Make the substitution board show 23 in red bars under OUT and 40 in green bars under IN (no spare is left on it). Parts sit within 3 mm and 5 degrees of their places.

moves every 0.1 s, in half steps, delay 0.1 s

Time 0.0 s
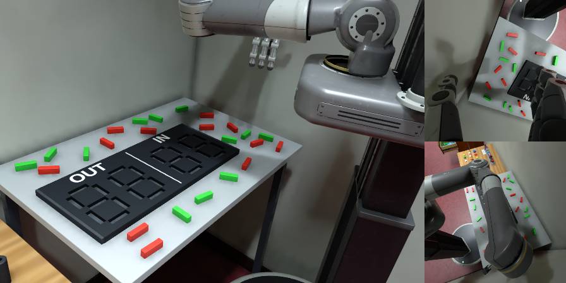C529 R555585572500600500472500404152t500408676i530590678m500590678r470590678e496543497

hold
Ri500503499r500503499
Ri500513494r500513494
Ri500521490r500521490
Ri500528482r500528482
Ri500521485r500521485
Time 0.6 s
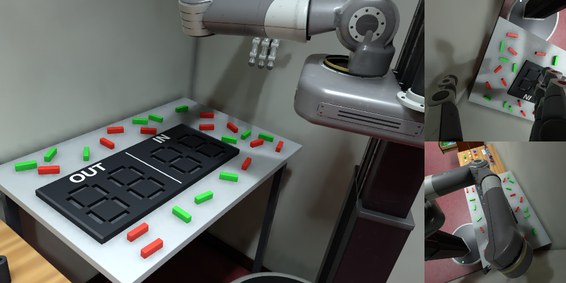C529 R555585572500600500472500404152t500408676i530606671m500590678r470606671e496543497

Ri500512490r500512490
hold
Ri500508494r500508494
Ri500507494r500507494
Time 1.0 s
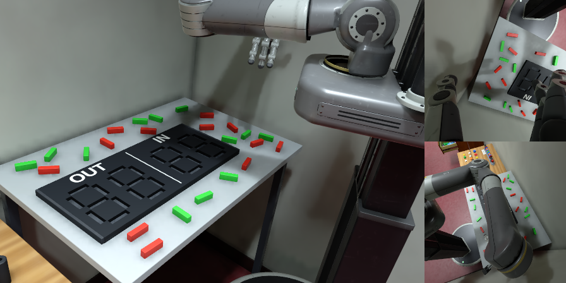C529 R555585572500600500472500404152t500407676i530618663m500590678r470618663e496543497

R500504500i500505496r500505496
R500514500i500503497r500503497e500514500
R500528500e500528500
R500538500e500538500
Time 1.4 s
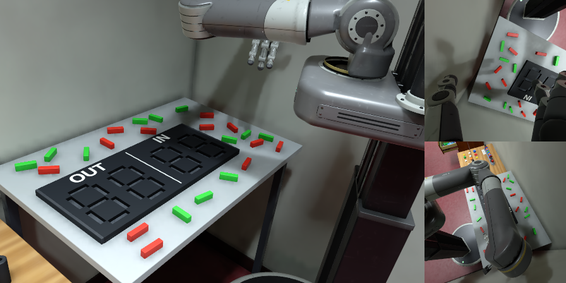C529 R555588572500600500472500404152t500407676i530623659m500590678r470623659e496545497

R500548500i500504496r500504496e502548499
R500542500e499542498
R500538500e500538500
R500538500e500540500
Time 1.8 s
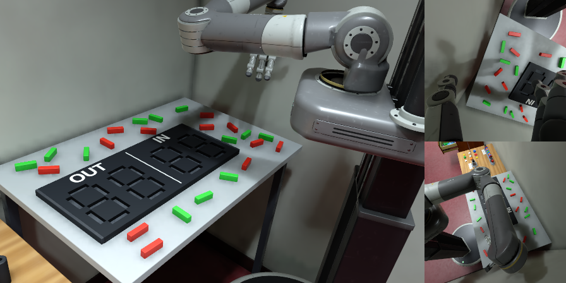C529 R555597572500600500472500404152t500407676i530622660m500590678r470622660e496554497

R502540499e500540500
R502540499e500538500
R500536500e500536500
R500534500e500536500
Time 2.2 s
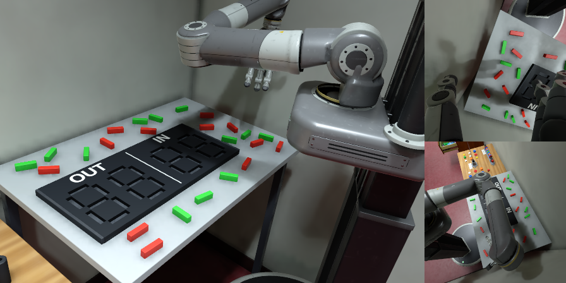C529 R555606572500600500472500404152t500407676i530622659m500590678r470622659e496563497

R500534500e500536500
R500534500e500534500
R500532500e500532500
R500530500e500530500
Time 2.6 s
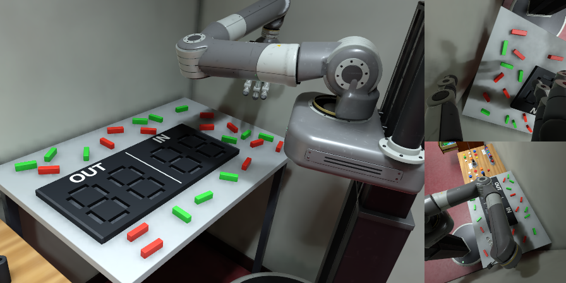C529 R555614572500600500472500404152t500407676i530622659m500590678r470622659e496571497

R500530500e500530500
R500526500e498526501
R500516500e498518501
hold
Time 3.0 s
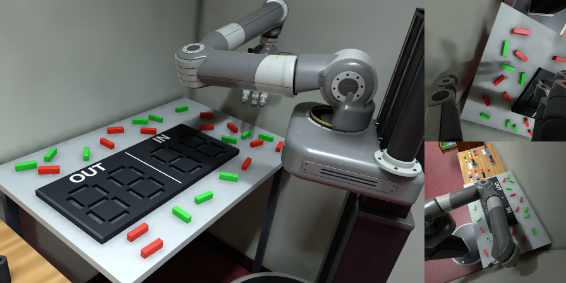C529 R555620572500600500472500404152t500407676i530622659m500590678r470622659e496577497

hold
hold
hold
hold
R502504496500496500500t500508500i500503497m500492500r500503497
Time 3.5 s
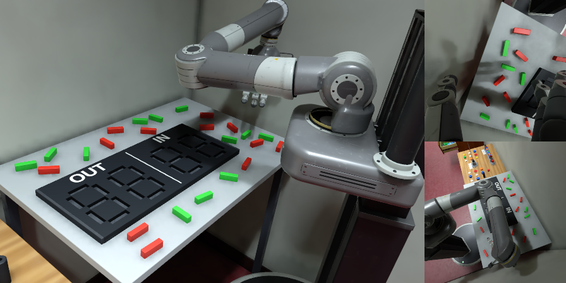C529 R555620572500600500472500404152t500407676i530622659m500590678r470622659e496578497

R505506492500490500500t500512500m500488500
R508510490500484500500t500511500m500489500
R511512487500480500500t500509499i500503497m500490499r500503497
R512514485498478501500t500508499m500489499
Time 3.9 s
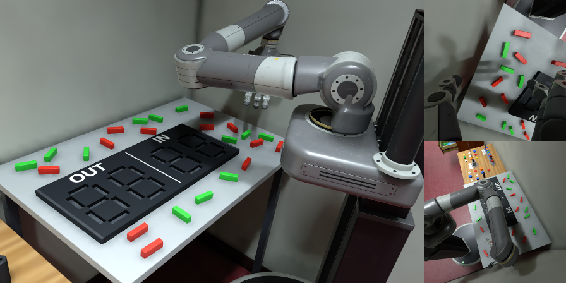C529 R556621570500600500478500402138t500418677i530621660m500579679r470621660e496578496

R512514485498476501500t500507500m500489500
R514514484499476498500t500507500m500488500
R512514485499476498500t500507500m500488500
R512516485500476500500t500507500m500488500
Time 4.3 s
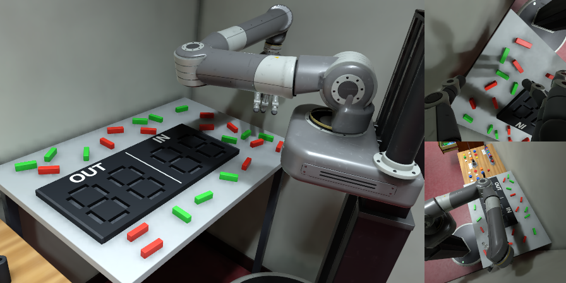C529 R559624567500600499496499400118t500426676i530621661m500567678r470621661e495576495

R512514485500476500500t500508500m500488500
R512514485498476501500t500508499m500488500
R512514485497476499500t500509500m500488500
R514514484499476498500t500509500m500488500
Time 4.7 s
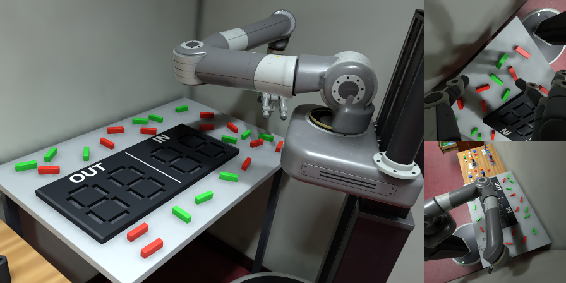C529 R561628564500600499515499401095t500434676i530621661m500552678r470621661e494575494

R513516483500476500500t500510500m500488500
R513514483500476500500t500510500m500488500
R512514485499476498500t500510500m500488500
R512514485499478498500t500510500m500495500e501504497
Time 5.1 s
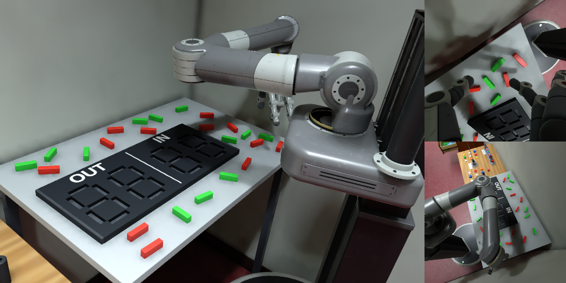C529 R564631560500600498534498406071t500444676i530621661m500539678r470621661e494573493

R512514485500476500500t500511500m500495500e498502497
R512516485500476500500t500512500m500496500e498498497
R512514485497476499500t500512500e499500498
R512512485499476498500t500512500m500498500e501498497
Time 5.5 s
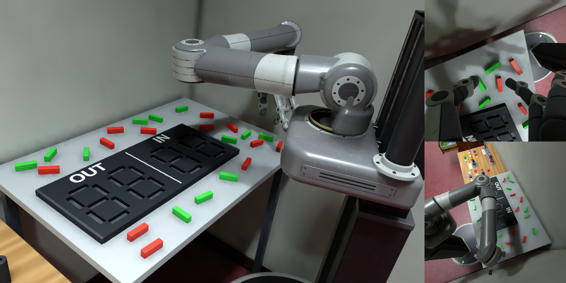C529 R567634557501600498551498414053t500455676i530621661m500531678r470621661e493573492

R512516485499476498500t500503499m500495499
R513516483499476498500t500511497i500501499m500481494r500501499
R512514485500476500500t500502500i500504496m500499500r500504496
R512514485500478500500t500511498i500502498m500489497r500502498
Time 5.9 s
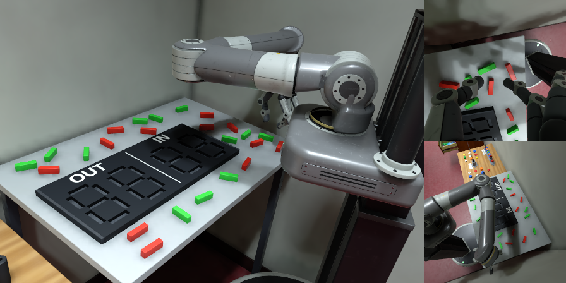C529 R570638554502600497566496425037t500464676i530620661m500524677r470620661e493573492

R514514484499478498500t500501501i500505496m500511503r500505496
R513514483499476498500i500503497r500503497
R511514484499476498500t500498501i500505496r500505496
R512514485500476500500i500505496r500505496
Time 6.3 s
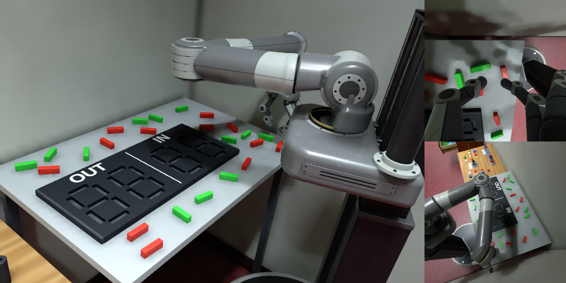C529 R573641550503600497579496438031t500470675i530620661m500524677r470620661e493572491

R514514484500476500500
R512514485500476500500
R512514485499476498500e497508495
R512514485499478498500
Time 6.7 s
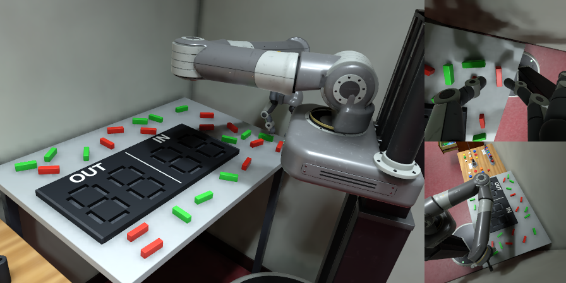C529 R575644547504600498589496454036t500469676i530624657m500529678r470624657e493571491

R511512487499480498500
R508508490500484500500
R505506492500490500500
R504504495500494500500
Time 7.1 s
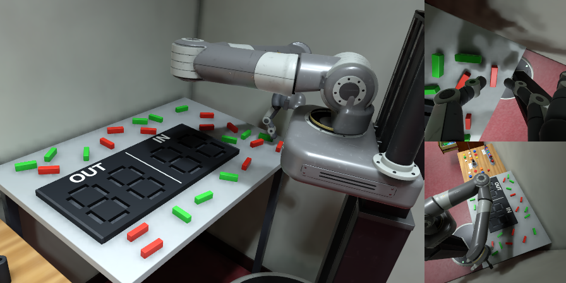C529 R578647544505600498595495469036t500469676i530625657m500529678r470625657e493572491

hold
hold
hold
R496514500500510500500t500505500m500495500
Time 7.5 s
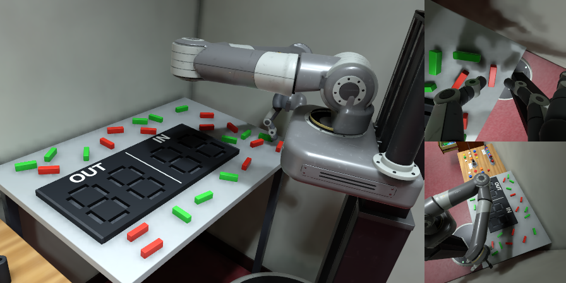C529 R578647544505600498596495471036t500469676i530625657m500529678r470625657e493572491

R494526501499520498500
R496528500499514498500
R498522501t500505500m500495500
R500514500t500504500m500495500
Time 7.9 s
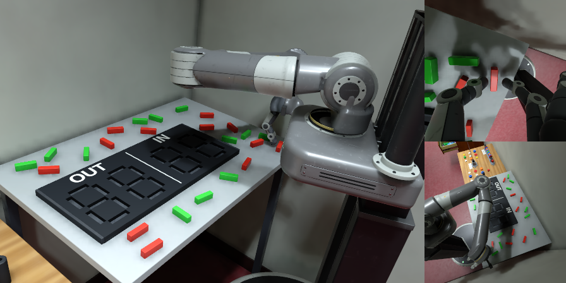C529 R577652544505600497593494463027t500473676i530625657m500524678r470625657e493576490

R500508500t500504500
R500504500t500504500m500495500
Rt500504500m500495500
Rt500504500m500495500
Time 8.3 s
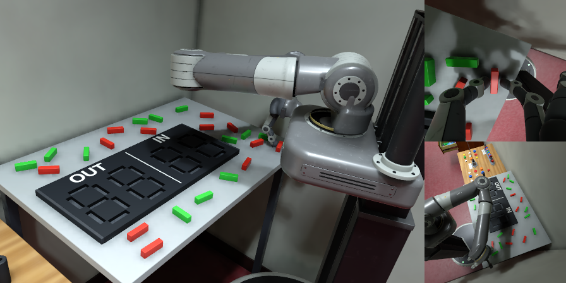C529 R577654544505600497593494463018t500478676i530625657m500519678r470625657e493578489

Rt500504500m500495500
Rt500499500m500499500
Rt500504498i500497502m500493497r500497502
Rt500508497i500493506m500487494r500493506
R500496500t500511495i500493506m500483492r500493506
R500488500t500511496i500492506m500484493r500492506
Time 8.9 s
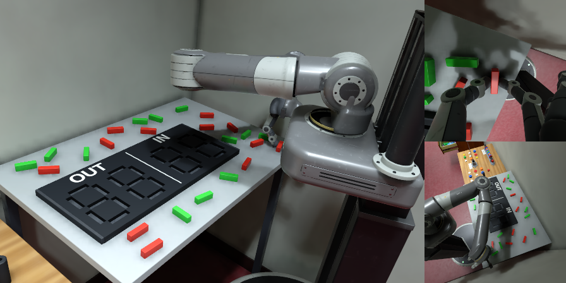C529 R577654544505600497593494463012t500480675i530622659m500515678r470622659e493578489

R500474500i500492506r500492506e497486499
R497462499i500492506r500492506
R482458490500496500500i500492505r500492505
R462460481500490500500i500492505r500492505
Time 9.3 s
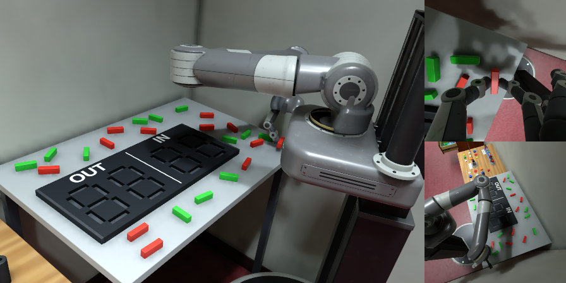C529 R577649544505600498593494463010t500481675i530613666m500515677r470613666e492575489

R441470465500484500500i500492505r500492505
R423482455501480502500i500492505r500492505
R413492450500476500500i500492505r500492505e484498374
R409498448498476501500e491502370
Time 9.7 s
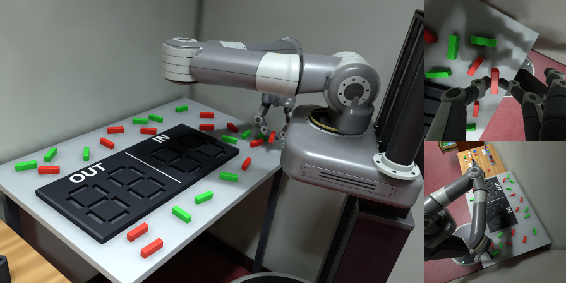C529 R565642537505600499596495473010t500481675i530604672m500515677r470604672e488568472

R407500444498476501500e502498365
R407500444499476503500e511494369
R408500441499474503500e523498376
R410502440498474501500
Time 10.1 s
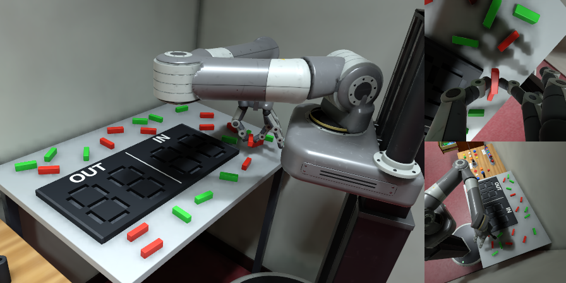C529 R544641525505600500600495492010t500481675i530598675m500515677r470598675e488569441

R410500440498474501500
R411500439498476501500
R411500439499476503500
R410500440499474503500e547506420
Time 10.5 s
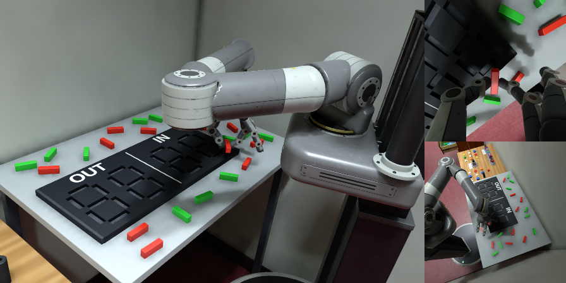C529 R525642511505600501599495511010t500481675i530598675m500515677r470598675e496569415

R412500441498474501500
R412500441498476501500
R412500441498476501500
R412500441499474503500
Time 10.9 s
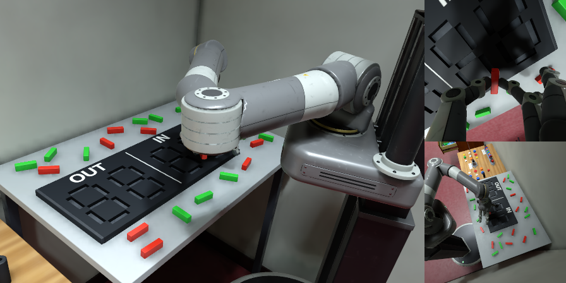C529 R505642498505600502595495530010t500481675i530598675m500515677r470598675e507570398

R411502442498474504500e530504465
R411500442497476502500e524508474
R412500441498476501500e521500478
R412500441499474503500e517496482
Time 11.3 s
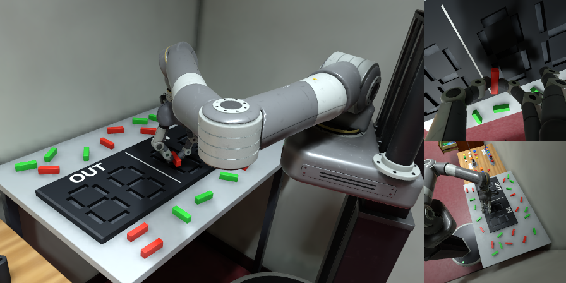C529 R485642485504600501588496548010t500481675i530598675m500515677r470598675e514571390

R412500441499474503500e513500487
R412500444498476501500e506502494
R412500444498476501500e500500500
R414502444499476503500e500502500
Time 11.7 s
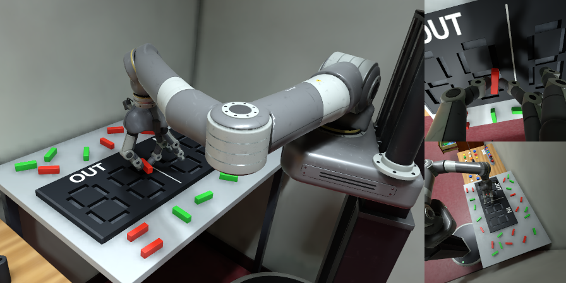C529 R465642472503600502577496564010t500481675i530598675m500515677r470598675e517571387

R420506446499476503500e496508505
R426514452499478503500
R442518463499484503500
R461520475499490503500
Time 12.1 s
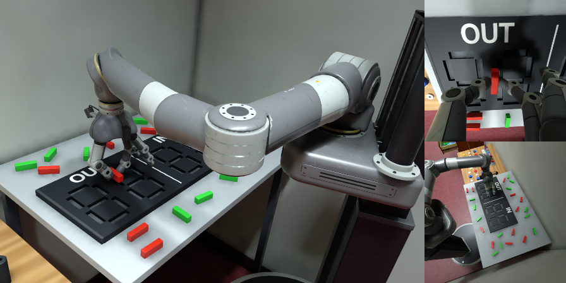C529 R447643460503600502564497577010t500481675i530598675m500515677r470598675e516573389

R478516487498494501500
R490508495498496501500
R496504498
R499502498
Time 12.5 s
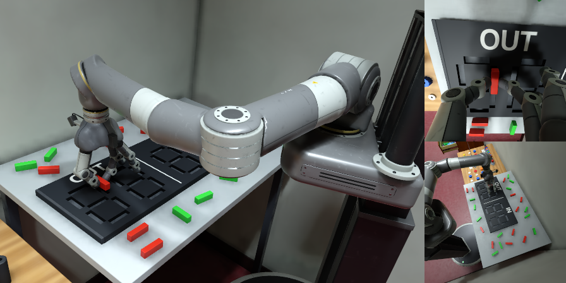C529 R441647456502600502559497581010t500481675i530598676m500515677r470598675e514574390

hold
hold
hold
hold
R500506500502500499500
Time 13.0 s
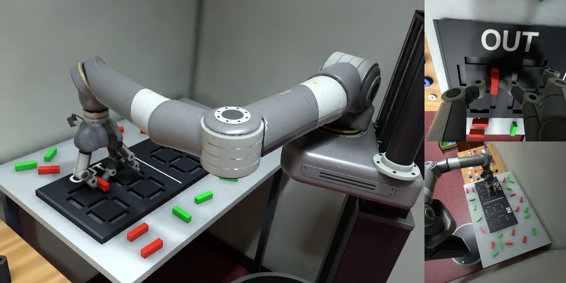C529 R441647455502600502559498581010t500481675i530598676m500515677r470598675e515575390

R500510500503500498500
R500512500
R500510500
R501508502
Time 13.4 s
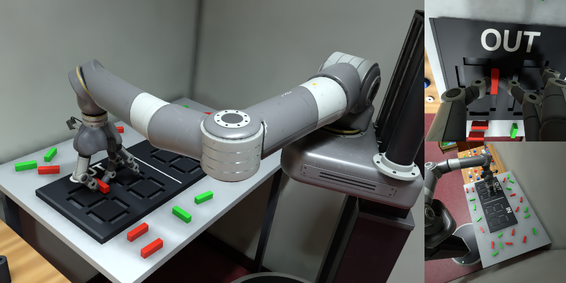C529 R441649455503600503559496581010t500481675i530598676m500515677r470598675e515576390

R501506502
R500506500
hold
hold
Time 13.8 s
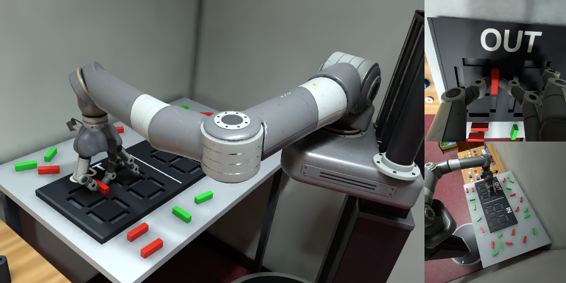C529 R441650455502600503559496581010t500481675i530598676m500515677r470598675e515577390

Rt500507498m500488496
R501504502t500502499m500496499
R501500502t500499500m500501500
R501496502t500498500m500502500
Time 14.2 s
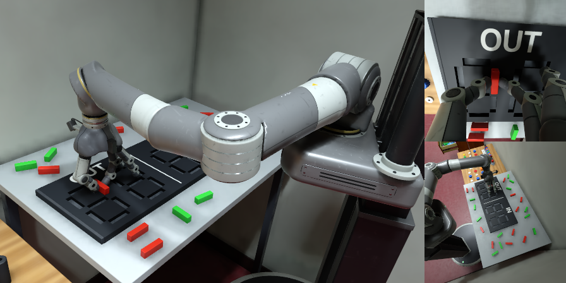C529 R441650455502600503559496581011t500481675i530598676m500516678r470598675e515577390

R503484505t500496500m500503499e500498500
R507470512t500496500m500503499
R514470519t500489500i500513492m500511500r500513492
R518480526502500499500t500491501i500519487r500519487
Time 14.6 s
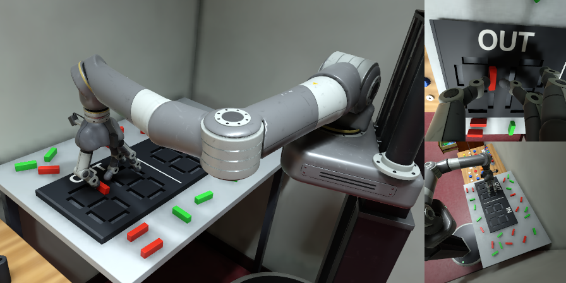C529 R442646457502600503559496581019t500477675i530598675m500519677r470598675e515575390

R518492526503500498500i500520487r500520487
R514500519503500498500i500515489r500515489
R506510510i500510492r500510492
R500518500502500499500m500501500
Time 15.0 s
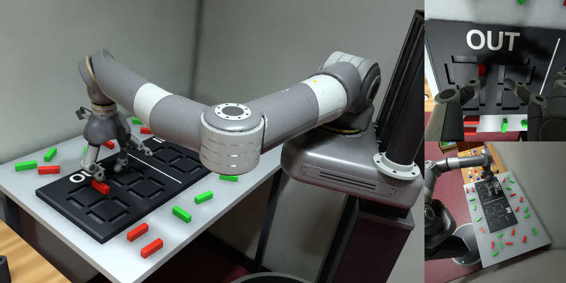C529 R446644462504600505559494580035t500469676i530621661m500528678r470621661e514573390

R498520497i500505496r500505496
R498520497
hold
R501510502t500498501
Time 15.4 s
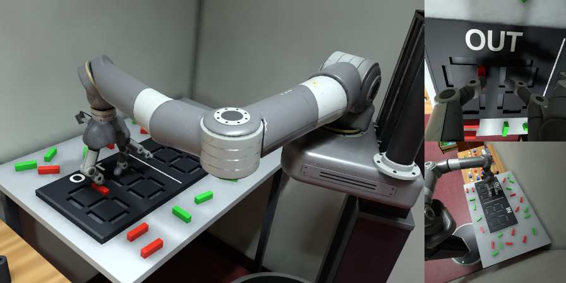C529 R445647462503600505559494580035t500470675i530624658m500529678r470624658e514575390

hold
hold
R501496502t500497501
R500484504
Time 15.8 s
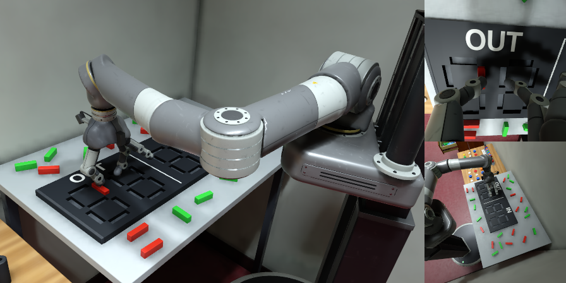C529 R445647462503600505559494581036t500470675i530625657m500529678r470625657e514575390

R497474518e491488508
R491472536t500501500e477488524
R484482559500498500500t500501500
R480492578500496500500
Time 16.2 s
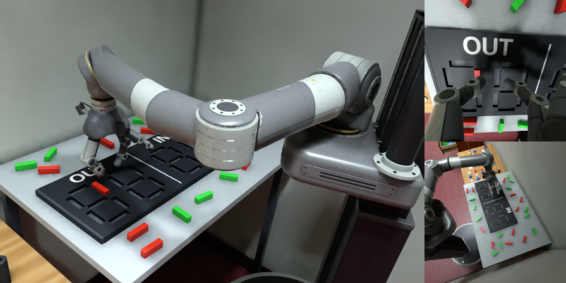C529 R444642467504600506559493581037t500468676i530625657m500529678r470625657e512573392

R479496588498496501500
R476498592498496501500e451492570
R476500595e457502571
R477500593501496502500e459500574
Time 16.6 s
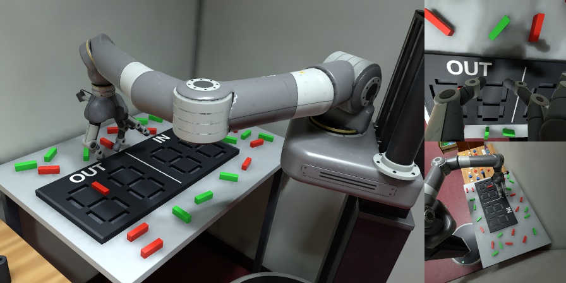C529 R439641487504600505556494582037t500469676i530625657m500529678r470625657e501569406

R476500592e463498577
R478502591499496503500e466500579
R478510586
R480518578501498502500
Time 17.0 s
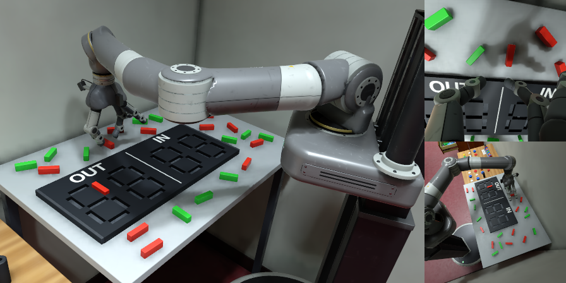C529 R434642507503600504554495584037t500469676i530625657m500529678r470625657e493569424

R485520560501498502500
R490520541501498502500
R494514525
R496506512
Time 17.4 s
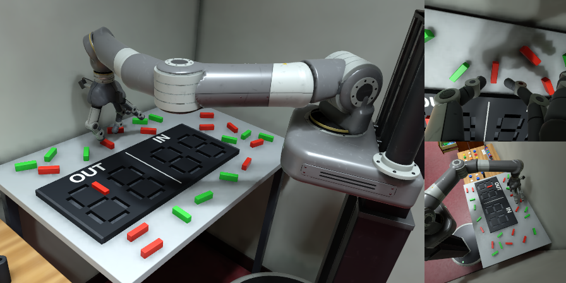C529 R431646519503600504553495585037t500469676i530625657m500529678r470625657e489571438

R498502504
hold
hold
hold
R496512498500508500500t500505500m500496500
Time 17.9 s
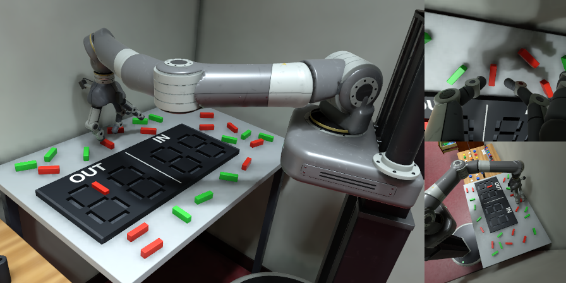C529 R430647520503600505553495585037t500469676i530625657m500529678r470625657e489571439

R493524497498514501500e501526506
R497526499t500505500m500496500e502524503
R500522500500504500500t500505500m500496500
R500514500t500505500m500496500
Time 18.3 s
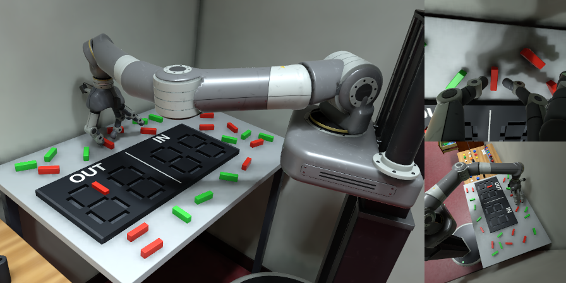C529 R430651520503600504558495581028t500473676i530625657m500525678r470625657e489575440

R500510500t500505500m500496500
Rt500505500m500496500
Rt500505500m500496500
Rt500505500m500496500
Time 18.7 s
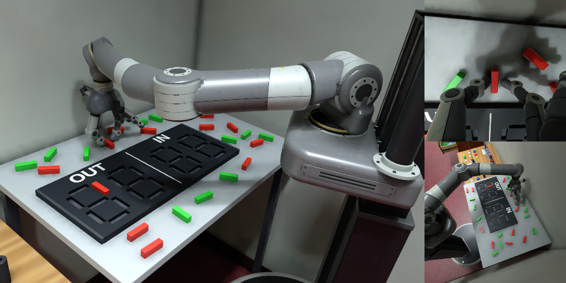C529 R430653520503600504559495581019t500479676i530625657m500521678r470625657e489576440

Rt500505500m500496500
Rt500505500m500496500
Rt500502499i500499501m500496499r500499501
Rt500506497i500496503m500490496r500496504
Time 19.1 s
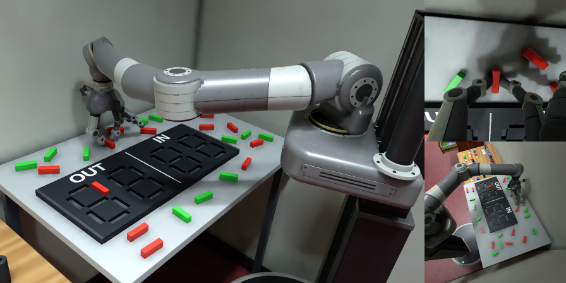C529 R429653520503600504559495581013t500483676i530625657m500519679r470625657e489576440

R501496502t500510495i500493506m500483492r500493506
R500488500i500493506m500483492r500492507
R500474500t500511496i500492506m500483493r500490508
R501462497i500492506r500492506
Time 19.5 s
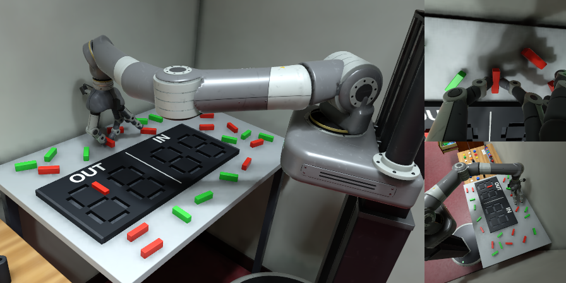C529 R429651520503600504559495581010t500483675i530619662m500517677r470617664e489575440

R505458481i500492506
R509460457i500492505r500495503
R511468430i500492505e516484434
R514478412i500492505e524492420
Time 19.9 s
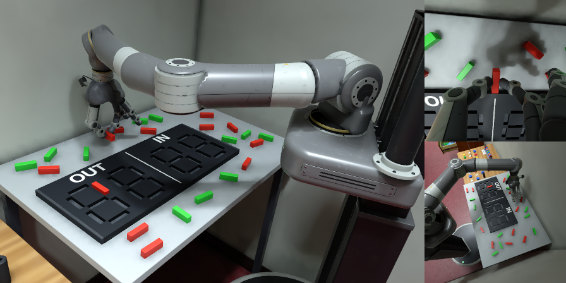C529 R431642513502600504559495581010t500483675i530609669m500517677r470609670e489570435

R517490398i500492504r500495503e531502413
R517496394497500499500r500494504e537504414
R519502392
R520502394i500495502
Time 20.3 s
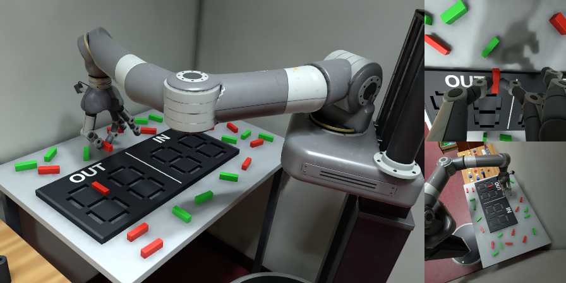C529 R434640491502600504559496581010t500483675i530600674m500517677r470604673e496569416

R519500392i500495502r500500499
R519500392498500501500e551504427
R520500394e553512433
R520500394r500496502
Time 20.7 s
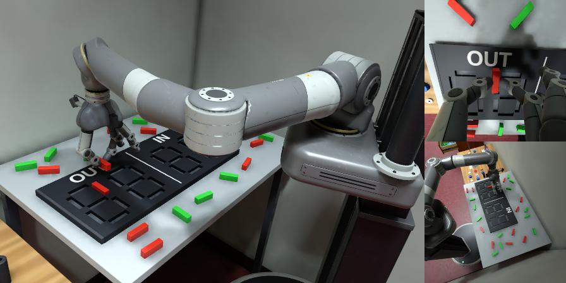C529 R439640467501600503559497581010t500483675i530595676m500517677r470602673e507570398

R517500394r500493503
R517502394497500499500
R517508401e551516457
R516514411
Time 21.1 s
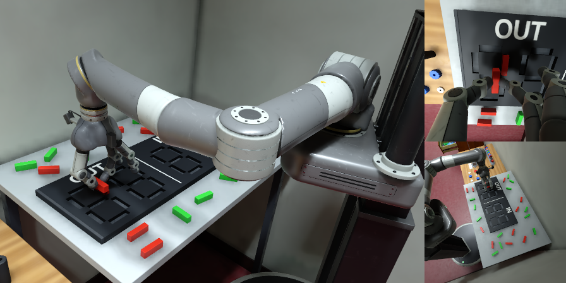C529 R443641444501600502559498581010t500483675i530595676m500517677r470596675e520571384

R511520430
R507520451
R505514474
R503508486
